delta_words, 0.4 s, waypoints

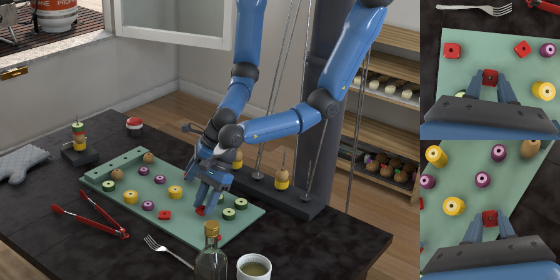R -42 951 1496, -47 88 -1, -1 0 100, 34. L 4 949 1309, -34 88 -32, -69 0 73, 34. Base. Camera 993, 1 48 88, 100 -2 0

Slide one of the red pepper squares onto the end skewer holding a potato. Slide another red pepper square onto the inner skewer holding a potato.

R right 23 up 108 away 6 ccw 16 close 4 L right 46 up 116 away 22 ccw 2 close 4 B500500500
